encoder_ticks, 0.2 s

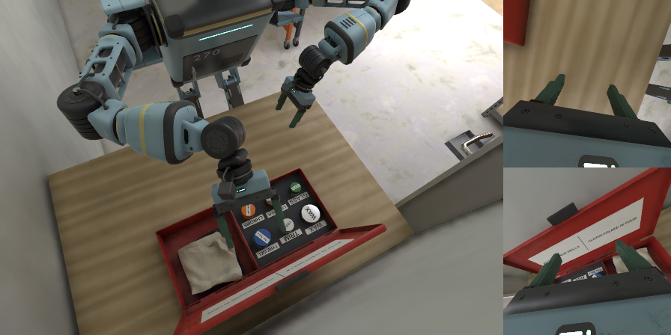R joints 128 31 -88 82 -123 70 71, 731 -187 1118, 77 -3 -63, -18 -97 -17, 101. L joints 140 46 -120 135 89 -50 -4, 377 121 919, 8 -34 -94, -100 -3 -7, 80. Torso joints 405. Base. Camera 838 -279 1690, -38 24 -89, 44 90 5
3503,2403,1052,2978,644,2839,2853,101,3637,2575,683,3579,3061,1479,2007,80,405,0,0,2048

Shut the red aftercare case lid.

3514,2389,1044,2966,613,2804,2792,104,3637,2575,684,3579,3061,1480,2007,80,405,0,0,2048
